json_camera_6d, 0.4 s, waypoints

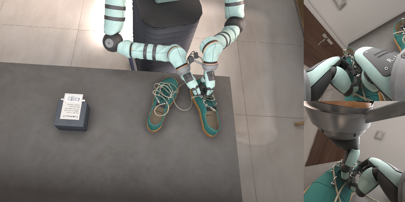R 207 -33 1061, 46 61 65, 14 67 -73, 0, tips 15 33 90, 17 43 92, 6 38 53. L 223 -39 1062, -22 53 82, -36 -82 44, 0, tips 14 -30 91, 16 -45 92, 5 -37 62. Base. Camera 1014, 6 -39 -92
{"right": {"position": [0.207, -0.033, 1.061], "rotation": [0.878, -0.426, -0.220, 0.143, 0.670, -0.728], "gripper": 0.000, "thumb": [0.015, 0.033, 0.090], "index": [0.017, 0.043, 0.092], "middle": [0.006, 0.038, 0.053]}, "left": {"position": [0.223, -0.039, 1.062], "rotation": [-0.907, 0.196, -0.373, -0.358, -0.825, 0.437], "gripper": 0.000, "thumb": [0.014, -0.030, 0.091], "index": [0.016, -0.045, 0.092], "middle": [0.005, -0.037, 0.062]}, "base": [0.000, 0.000, 0.000]}

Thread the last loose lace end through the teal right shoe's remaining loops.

{"right": {"position": [0.208, -0.032, 1.061], "rotation": [0.878, -0.426, -0.220, 0.143, 0.671, -0.728], "gripper": 0.000, "thumb": [0.016, 0.040, 0.087], "index": [0.017, 0.035, 0.087], "middle": [0.006, 0.038, 0.053]}, "left": {"position": [0.223, -0.039, 1.062], "rotation": [-0.907, 0.197, -0.373, -0.359, -0.825, 0.437], "gripper": 0.000, "thumb": [0.015, -0.035, 0.088], "index": [0.017, -0.039, 0.088], "middle": [0.005, -0.037, 0.060]}, "base": [0.000, 0.000, 0.000]}
